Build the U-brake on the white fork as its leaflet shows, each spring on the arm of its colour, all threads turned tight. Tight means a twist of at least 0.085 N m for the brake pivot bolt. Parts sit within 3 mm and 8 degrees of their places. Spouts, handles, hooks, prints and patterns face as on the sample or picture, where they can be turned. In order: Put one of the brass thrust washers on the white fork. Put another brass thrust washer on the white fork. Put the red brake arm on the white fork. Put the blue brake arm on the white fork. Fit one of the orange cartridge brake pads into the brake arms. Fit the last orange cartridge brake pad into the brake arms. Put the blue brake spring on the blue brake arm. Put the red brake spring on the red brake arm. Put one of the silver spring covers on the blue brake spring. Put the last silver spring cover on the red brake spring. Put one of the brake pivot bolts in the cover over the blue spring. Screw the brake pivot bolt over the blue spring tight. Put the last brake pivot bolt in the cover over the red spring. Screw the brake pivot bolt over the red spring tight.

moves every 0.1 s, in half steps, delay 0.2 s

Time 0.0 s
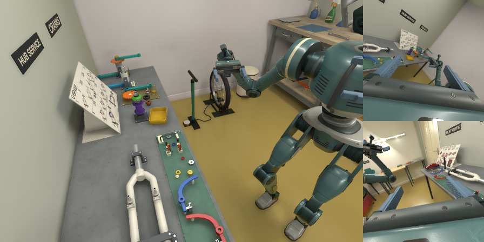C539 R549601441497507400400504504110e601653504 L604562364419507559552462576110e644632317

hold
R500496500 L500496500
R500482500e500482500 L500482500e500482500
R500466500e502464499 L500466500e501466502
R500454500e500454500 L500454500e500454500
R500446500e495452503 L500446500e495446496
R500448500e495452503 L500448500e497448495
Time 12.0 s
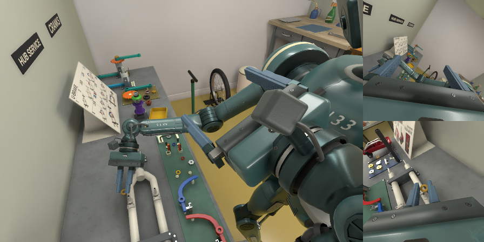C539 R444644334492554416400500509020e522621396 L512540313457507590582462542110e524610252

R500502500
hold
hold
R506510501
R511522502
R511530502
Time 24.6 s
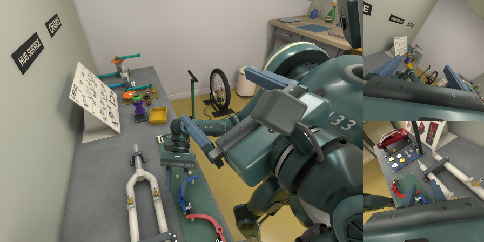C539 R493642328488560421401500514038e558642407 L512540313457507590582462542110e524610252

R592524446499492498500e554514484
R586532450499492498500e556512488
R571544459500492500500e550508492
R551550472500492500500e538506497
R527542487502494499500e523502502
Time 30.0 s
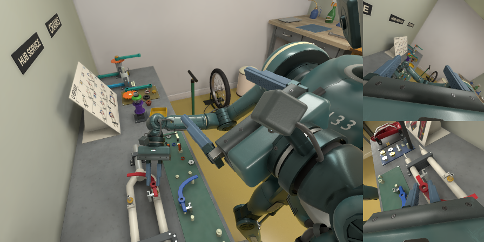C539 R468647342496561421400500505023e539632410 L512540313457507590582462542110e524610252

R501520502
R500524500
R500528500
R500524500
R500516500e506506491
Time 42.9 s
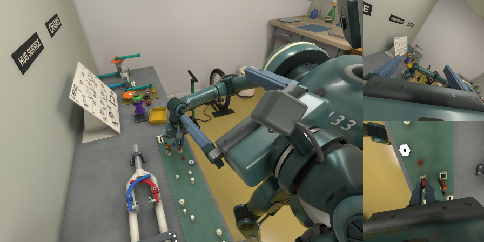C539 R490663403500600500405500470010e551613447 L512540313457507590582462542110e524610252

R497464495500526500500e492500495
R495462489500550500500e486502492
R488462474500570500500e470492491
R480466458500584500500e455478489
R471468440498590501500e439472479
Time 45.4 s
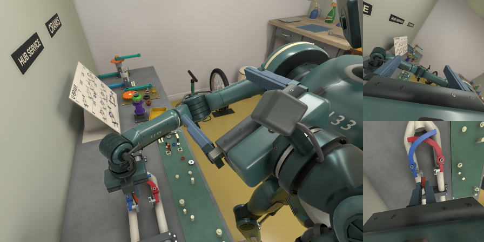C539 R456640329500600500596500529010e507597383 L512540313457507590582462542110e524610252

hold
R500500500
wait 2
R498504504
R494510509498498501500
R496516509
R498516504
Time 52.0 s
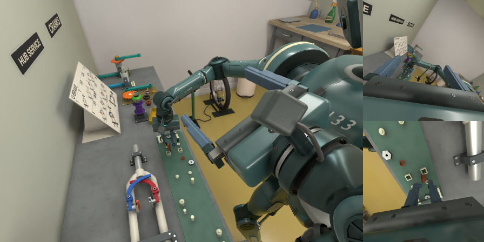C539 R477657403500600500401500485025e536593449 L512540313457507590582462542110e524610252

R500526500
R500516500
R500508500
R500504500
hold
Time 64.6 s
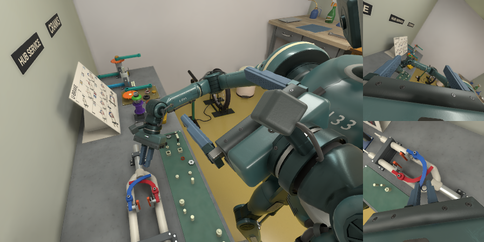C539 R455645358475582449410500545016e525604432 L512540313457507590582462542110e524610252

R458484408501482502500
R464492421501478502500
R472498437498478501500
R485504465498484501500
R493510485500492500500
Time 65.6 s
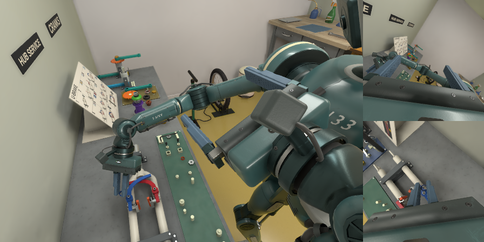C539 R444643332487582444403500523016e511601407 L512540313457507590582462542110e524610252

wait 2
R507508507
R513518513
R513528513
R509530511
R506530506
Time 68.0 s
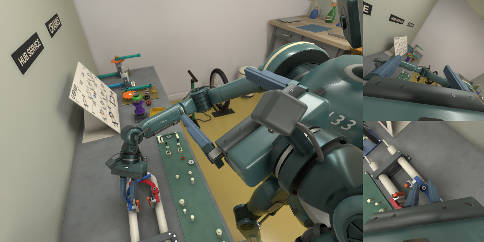C539 R446653334487582444403500523023e515606410 L512540313457507590582462542110e524610252

R546490554488502503508
R560494571488504503500
R566498577489504502500
R569500579491502501500
R569504579491500501500
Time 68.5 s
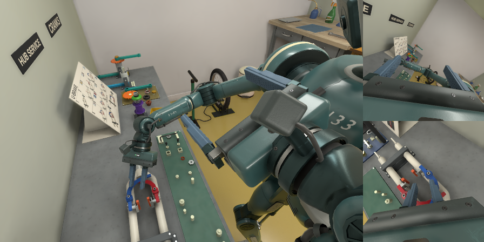C539 R457650347483576437403499526031e528609431 L512540313457507590582462542110e524610252

R568506580491502501500
R568508580489502502500
R568512580489502502500
R568516580491502501500
R567520578492502503500
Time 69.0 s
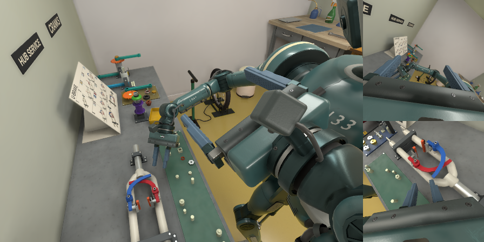C539 R475651369480570431404500528031e550604451 L512540313457507590582462542110e524610252

R562526575490502504500
R553534564488502503500
R539540546488502503500
R522536527
R508526509496500500500
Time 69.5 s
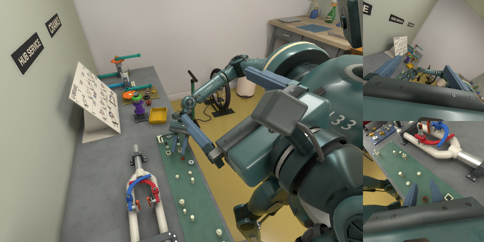C539 R490658388476563426405500531031e566595461 L512540313457507590582462542110e524610252

R500514500
R500508500
R500502500
hold
hold
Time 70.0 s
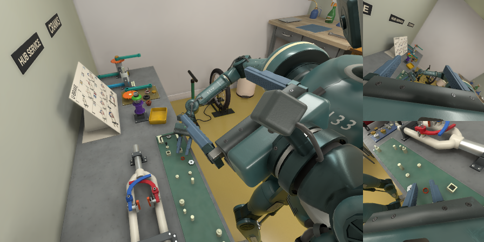C539 R492663390475560424405500531031e567597460 L512540313457507590582462542110e524610252

R500510500
R499518498
R500526500
R500528500
R502522499
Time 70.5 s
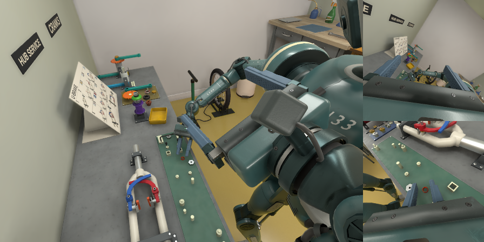C539 R492666390475560424405500531031e567599459 L512540313457507590582462542110e524610252

R502514499
R500508500
hold
hold
R500500500500500500483
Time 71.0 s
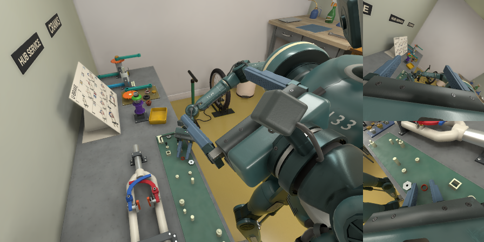C539 R492670390475560424405500531031e567602458 L512540313457507590582462542110e524610252

hold
hold
hold
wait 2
R500488500
R498474497
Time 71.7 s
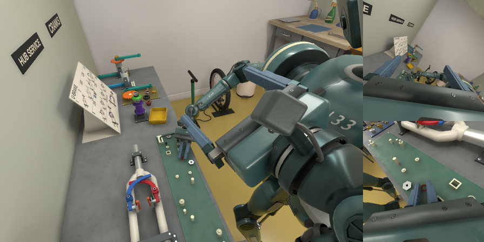C539 R492670390475560424405500531016e567602458 L512540313457507590582462542110e524610252

R489452483501498502500
R481438462
R469436444500496500500
R459440429
R456446419500496500500
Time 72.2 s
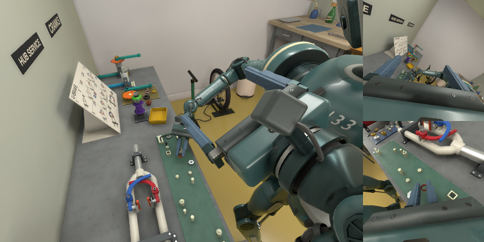C539 R488658383477560424404500529016e563599459 L512540313457507590582462542110e524610252

R453452416
R452460414498498501500
R451464412497498499500
R453468411500496500500
R451470412500496500500
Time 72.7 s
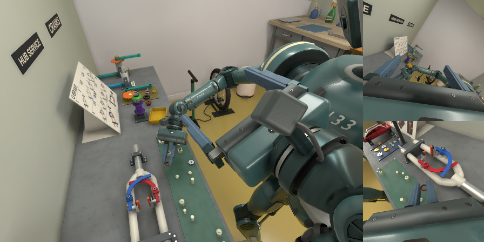C539 R476646360479560423404500526016e547607449 L512540313457507590582462542110e524610252

R457480421500496500500
R465488434
R480502461500498500500
R490510485
R498510497
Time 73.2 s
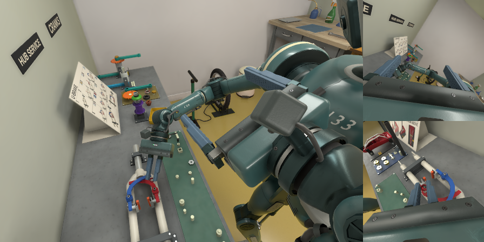C539 R466641342482560422403500523016e533611435 L512540313457507590582462542110e524610252

R500506500
hold
hold
hold
hold
hold
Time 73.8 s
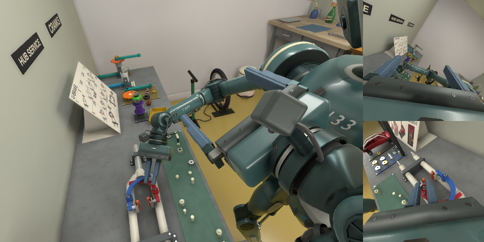C539 R466643341482560422403500523016e533611434 L512540313457507590582462542110e524610252

R506510501
R512520504
R512528504
R507530503
R503528501
R503524501
R500518500
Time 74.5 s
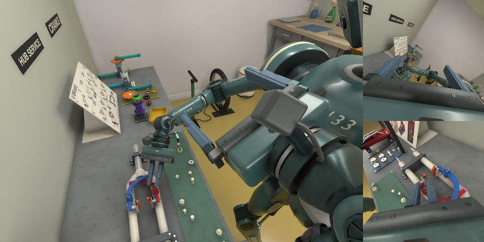C539 R468648342482560422403500523016e535614434 L512540313457507590582462542110e524610252

R500514500
R500508500
R500504500
hold
hold
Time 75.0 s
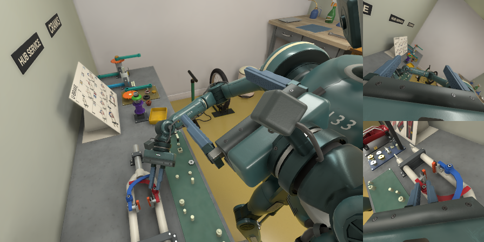C539 R468652342482560422403500523016e536615434 L512540313457507590582462542110e524610252

R500500500500500500507
hold
hold
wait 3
R503490505
R509484513498504501500
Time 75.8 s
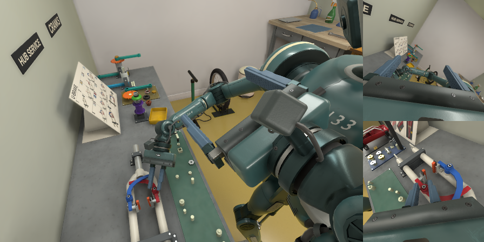C539 R468652342482560422403500523023e536615434 L512540313457507590582462542110e524610252

R527486535498508501500
R549498559500508500514
R562504575500508500500
R568510580498508501500
R569514582498508501500
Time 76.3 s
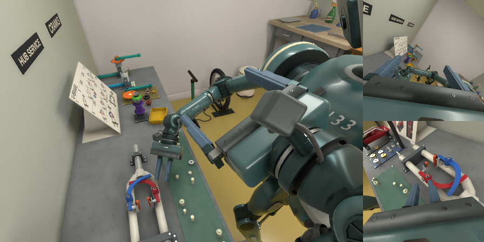C539 R477651353477560423404500529032e546610446 L512540313457507590582462542110e524610252

R569516582499506498500
R569520582499506498500
R565524580500508500500
R556530569500508500500
R545534556500508500500
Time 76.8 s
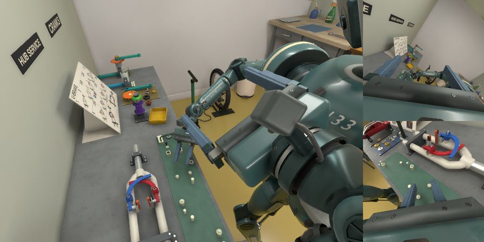C539 R495655375471559425407500536037e566595461 L512540313457507590582462542110e524610252

R527532535500506500500
R511526514
R501514502
R500508500500500500500
hold
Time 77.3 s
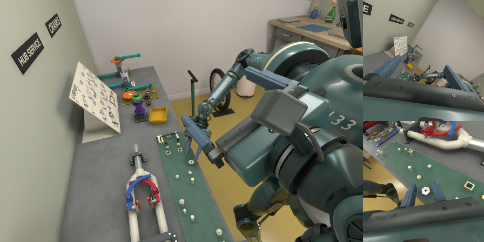C539 R502662383468559426408500540037e571591463 L512540313457507590582462542110e524610252

hold
hold
R499510498
R501520497
R501526497
R500530500
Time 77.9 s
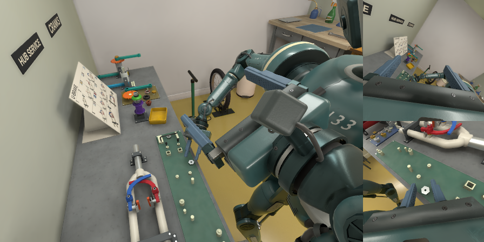C539 R501664383467559426408500540037e571594462 L512540313457507590582462542110e524610252

R500524500
R500514500
R500508500
hold
hold
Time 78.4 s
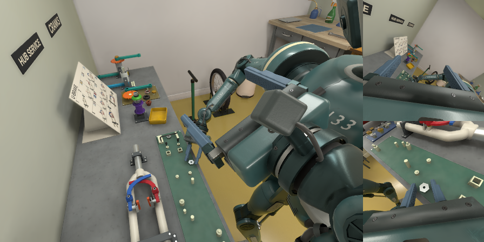C539 R501670383467559426408500540037e572598461 L512540313457507590582462542110e524610252

R498500501500500500482
hold
hold
hold
hold
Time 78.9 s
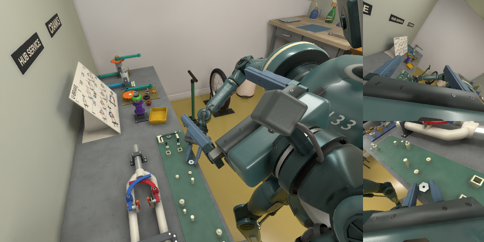C539 R501670383468559426408500540023e572598461 L512540313457507590582462542110e524610252

hold
R500500500500500500496
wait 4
R500488500
R498474497
R482458483500496500500
R465448468500494500500
R447448453500494500500
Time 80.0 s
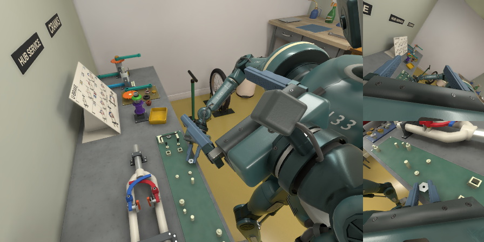C539 R501666382468559426408500540023e570596461 L512540313457507590582462542110e524610252

R436454444500494500500
R430460438500494500500
R428464435500496500500
R426468436500496500500
R425470434500496500500e424530449
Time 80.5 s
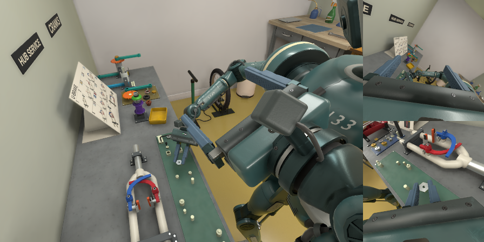C539 R485654369472559424406500534023e556604454 L512540313457507590582462542110e524610252

R425474434500496500500
R425476434500496500500
R425478434498496501500
R423480435499496503500
R423482435501496502500
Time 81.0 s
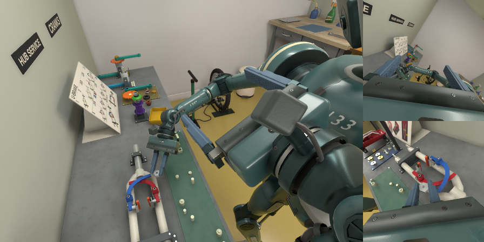C539 R465647351476559423405501530023e536611438 L512540313457507590582462542110e524610252

R426484436500494500500
R435488442500494500500
R448496452500494500500
R468506473
R486512490500498500500
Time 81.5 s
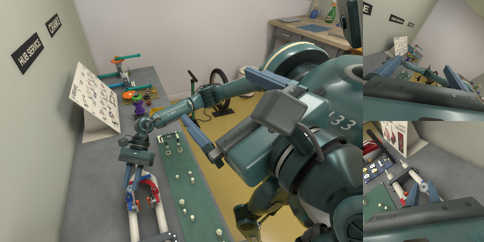C539 R447643334481559421403500524023e520610417 L512540313457507590582462542110e524610252

R497510499
R500506500
hold
hold
hold
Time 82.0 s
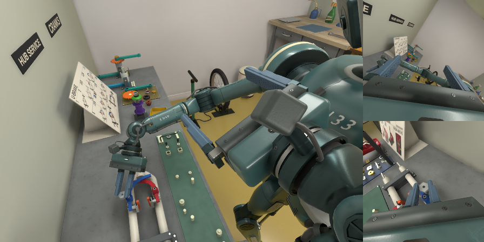C539 R444645332482559421403500523023e519610414 L512540313457507590582462542110e524610252

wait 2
R506506510
R515512519501498502500
R514520517
R508526512502498499500
R503526505
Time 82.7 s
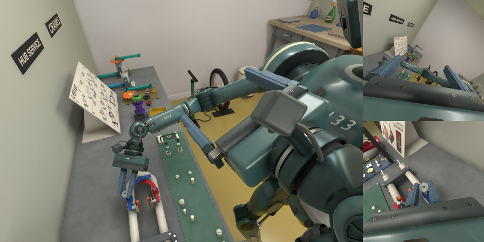C539 R446647334482559421402499522023e521611417 L512540313457507590582462542110e524610252

R503520501
R500512500
R500506500
R499502498
R500504500
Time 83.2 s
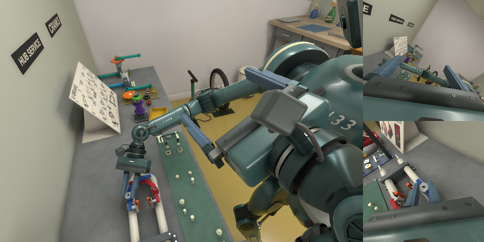C539 R446652335483559421402500522023e521613416 L512540313457507590582462542110e524610252

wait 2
R500500500
hold
R500500500500500500510
R500500500500500500507
hold
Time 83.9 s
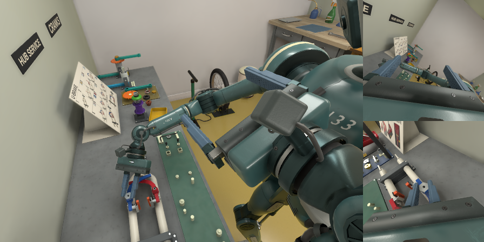C539 R446652335483559421402500522024e521613416 L512540313457507590582462542110e524610252

hold
hold
hold
R500488500
R501476502
R507474515507490500500
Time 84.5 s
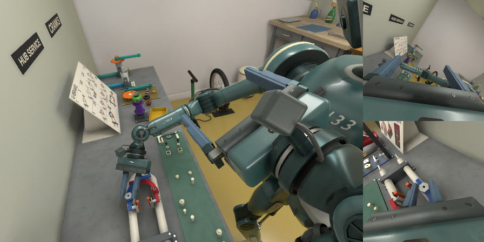C539 R446652335483559421402500522030e521613416 L512540313457507590582462542110e524610252

R513482532515482498500
R522488557517476496500
R533496581519476497503
R538500597518478498500
R538500601516480499500
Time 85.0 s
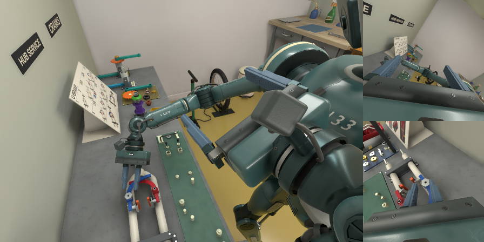C539 R450647344494567426400500508030e520607422 L512540313457507590582462542110e524610252

R538502604513480499500
R538506604513482499500
R538508604514482500500
R539508606513482501500
R538512604513482501500
